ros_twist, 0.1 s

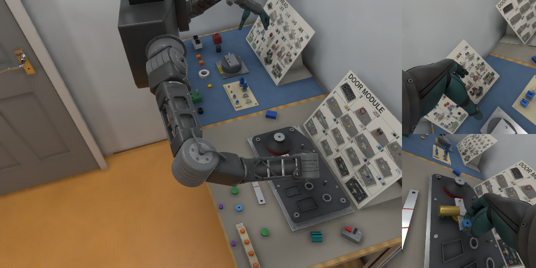R 441 -427 87, 0 1 -100, 44 90 0, 16, tips 14 31 124, 24 61 126, 7 61 125, -10 40 60. L 417 252 254, 0 -1 -100, -98 20 0, 96, tips 15 12 123, 21 -106 124, 4 -106 125, -13 -107 122. Base. Camera 109 -1035 1097, 1 64 -77, 99 -10 -8

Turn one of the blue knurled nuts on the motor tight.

right_twist: {linear: {x: -0.002, y: 0.000, z: -0.004}, angular: {x: -0.02, y: -0.02, z: -1.24}}
right_gripper: {position: 0.001}
right_thumb: {thumb_x: 0.000, thumb_y: 0.000, thumb_z: 0.000}
right_index: {index_x: 0.000, index_y: 0.000, index_z: 0.000}
right_middle: {middle_x: 0.000, middle_y: 0.000, middle_z: 0.000}
right_ring: {ring_x: 0.000, ring_y: 0.000, ring_z: 0.000}
left_twist: {linear: {x: 0.000, y: 0.000, z: 0.000}, angular: {x: 0.00, y: 0.00, z: 0.00}}
left_gripper: {position: 0.096}
left_thumb: {thumb_x: 0.000, thumb_y: 0.000, thumb_z: 0.000}
left_index: {index_x: 0.000, index_y: 0.000, index_z: 0.000}
left_middle: {middle_x: 0.000, middle_y: 0.000, middle_z: 0.000}
left_ring: {ring_x: 0.000, ring_y: 0.000, ring_z: 0.000}
cmd_vel: {linear: {x: 0.000, y: 0.000}, angular: {z: 0.00}}
